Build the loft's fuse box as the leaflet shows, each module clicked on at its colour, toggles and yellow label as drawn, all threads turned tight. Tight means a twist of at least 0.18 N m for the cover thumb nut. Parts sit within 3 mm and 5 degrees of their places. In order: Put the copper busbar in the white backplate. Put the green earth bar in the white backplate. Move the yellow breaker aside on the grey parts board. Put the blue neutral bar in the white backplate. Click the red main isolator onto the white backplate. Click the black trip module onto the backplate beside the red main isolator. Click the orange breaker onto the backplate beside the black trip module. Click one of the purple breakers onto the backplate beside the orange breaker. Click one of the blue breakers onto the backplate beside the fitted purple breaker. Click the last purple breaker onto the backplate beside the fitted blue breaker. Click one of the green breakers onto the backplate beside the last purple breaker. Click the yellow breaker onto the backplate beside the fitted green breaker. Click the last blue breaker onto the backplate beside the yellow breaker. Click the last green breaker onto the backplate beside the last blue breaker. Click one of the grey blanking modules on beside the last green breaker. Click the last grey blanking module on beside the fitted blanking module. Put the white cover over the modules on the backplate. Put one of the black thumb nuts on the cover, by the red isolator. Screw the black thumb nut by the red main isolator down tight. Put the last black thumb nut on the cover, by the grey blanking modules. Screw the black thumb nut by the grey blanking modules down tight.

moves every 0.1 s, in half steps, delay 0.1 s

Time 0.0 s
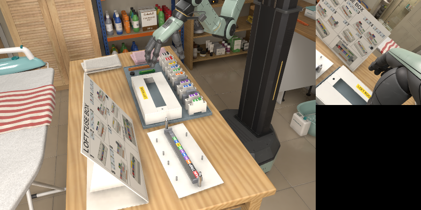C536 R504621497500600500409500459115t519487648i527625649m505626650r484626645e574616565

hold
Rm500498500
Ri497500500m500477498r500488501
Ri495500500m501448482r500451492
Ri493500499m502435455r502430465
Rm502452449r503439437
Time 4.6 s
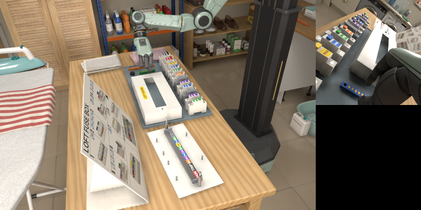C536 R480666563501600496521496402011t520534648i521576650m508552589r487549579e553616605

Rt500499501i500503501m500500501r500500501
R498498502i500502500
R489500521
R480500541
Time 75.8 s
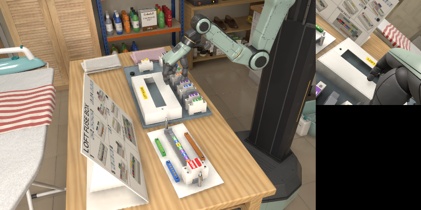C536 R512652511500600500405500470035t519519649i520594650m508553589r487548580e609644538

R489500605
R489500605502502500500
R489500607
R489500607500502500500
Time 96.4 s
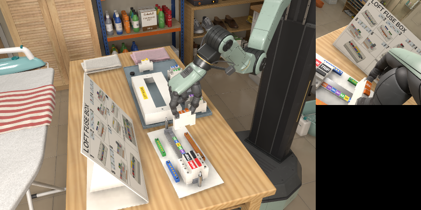C536 R517639429500600501405500467022t520528648i521585650m508554576r487551567e591628498

R499556426498498502500
R502572446
R503566470
R502550490
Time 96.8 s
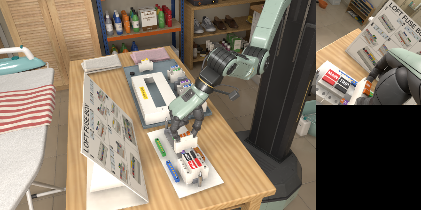C536 R517650412500600502406501466022t521528648i521585650m508554576r487551567e591623490

R498528500
R498510502
hold
hold
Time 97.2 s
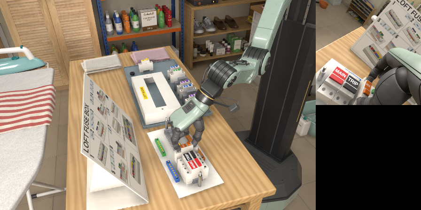C536 R517657410499600501406500466022t521528648i521585650m508554576r487551567e592625491

R502502498500498498500
R504506496500498496500
R502510496
R502512498
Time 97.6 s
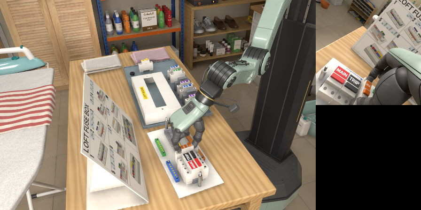C536 R518658409501600500406501465022t521528648i521585650m508554576r487551567e592624491

R502514498
R500516500
R500518502
R500518502
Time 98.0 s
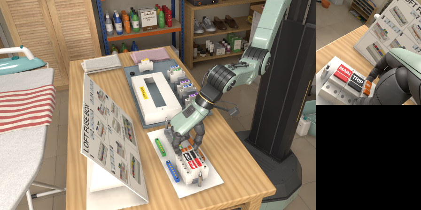C536 R518661409501600500406501465022t521528648i521585650m508554576r487551567e593625491

R502520502
R502524502
hold
hold
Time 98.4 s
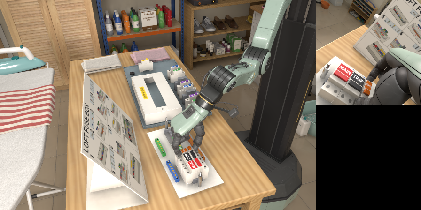C536 R518662409500600499406500465022t521528648i521585649m508554576r487551567e593625492

R502502502
R502492502
R500490502t503534489
hold
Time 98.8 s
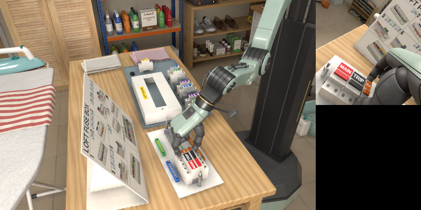C536 R518663409501600500406501465022t521528648i521585650m508554576r487551567e593625492

R502492502
hold
Rt501526493i503473492
R502494500t500509498i501491498
